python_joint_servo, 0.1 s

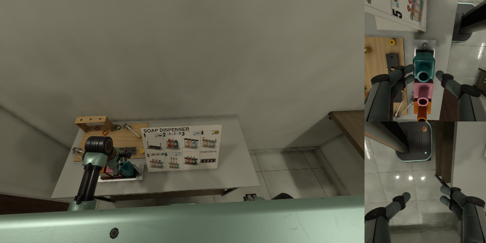R joints -58 31 134 17 -72 22, 129 -303 957, 0 0 -100, 100 0 0, 59, tips 0 -39 145, 12 38 146, -12 38 146. L joints -11 14 112 14 -101 5, 357 292 967, 0 0 -100, -100 0 0, 42, tips 0 30 146, 12 -29 146, -12 -29 147. Torso joints 935. Base. Camera 122 -4 1685, 56 -3 -83, -5 -100 0
right.servo_j([-1.013, 0.547, 2.334, 0.289, -1.264, 0.388])
right.gripper.move(0.059)
right.move_thumb(0.000, -0.039, 0.145)
right.move_index(0.012, 0.038, 0.146)
right.move_middle(-0.012, 0.038, 0.146)
left.servo_j([-0.185, 0.237, 1.949, 0.238, -1.755, 0.084])
left.gripper.move(0.042)
left.move_thumb(0.000, 0.030, 0.146)
left.move_index(0.012, -0.029, 0.146)
left.move_middle(-0.012, -0.029, 0.147)
torso.move(0.935)
base.move(0.000, 0.000, 0.000)

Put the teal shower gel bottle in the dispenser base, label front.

right.gripper.move(0.060)
right.move_index(0.012, 0.039, 0.147)
right.move_middle(-0.012, 0.039, 0.147)
left.servo_j([-0.189, 0.232, 1.938, 0.231, -1.738, 0.080])
